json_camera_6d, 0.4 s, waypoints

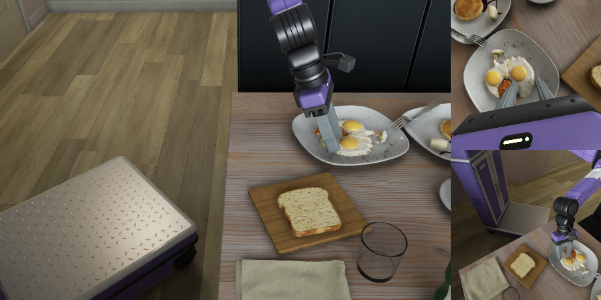R 235 -24 942, 41 79 46, -29 59 -75, 44. Camera 606, -3 -78 -63
{"arm": {"position": [0.235, -0.024, 0.942], "rotation": [0.866, -0.173, -0.468, -0.289, 0.590, -0.753], "gripper": 0.044}}

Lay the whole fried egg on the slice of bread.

{"arm": {"position": [0.236, -0.022, 0.943], "rotation": [0.866, -0.173, -0.468, -0.289, 0.590, -0.753], "gripper": 0.044}}
